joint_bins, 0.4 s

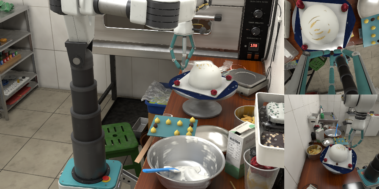R joints 89 26 -95 101 -92 85 36, 443 2 1007, 0 0 -100, -78 -62 0, 13, tips 0 -12 199, 12 7 199, -10 6 200. Torso joints 451. Base. Camera 475 -1476 1628, -12 88 -46, 99 13 -1

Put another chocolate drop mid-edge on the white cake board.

114 114 121 109 115 117 129 0 128 128 128 128 128 128 128 128 128 128 128 128 128
